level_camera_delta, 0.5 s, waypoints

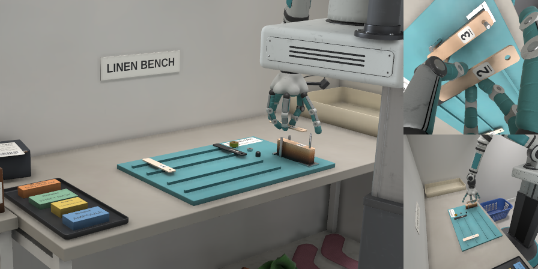R 253 471 1827, 0 100 0, -77 -1 -63, 22, tips 0 -19 146, 91 -29 145, 10 16 146, -11 16 146, -90 -29 145. Camera 596, 1 27 96, 100 -3 0

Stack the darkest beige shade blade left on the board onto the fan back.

R531510525500500499485t500510495i499500500m498492496r503491495l500500500
